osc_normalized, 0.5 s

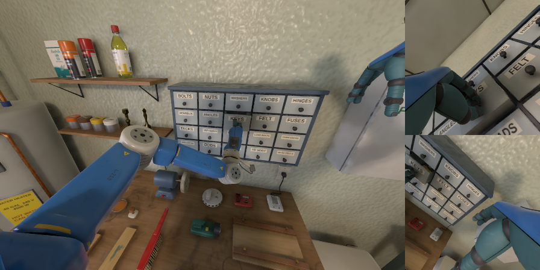R 563 -254 190, 0 0 -100, 100 0 0, 96, tips 15 -12 123, 21 106 124, 4 106 125. L 740 43 20, 100 8 0, 0 0 -100, 8, tips 15 -34 124, 21 -56 126, 4 -56 125. Camera 144 24 271, 85 26 -45, 29 -96 0

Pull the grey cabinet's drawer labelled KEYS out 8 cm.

[0.000, 0.000, 0.000, 0.000, 0.000, 0.000, -1.00, 0.000, 0.000, 0.000, 0.000, 0.000, 0.000, 0.000, 0.000, 0.000, -0.258, -0.020, 0.000, 0.000, 0.000, 0.000, 1.00, 0.000, 0.000, 0.000, 0.000, 0.000, 0.000, 0.000, 0.000, 0.000]
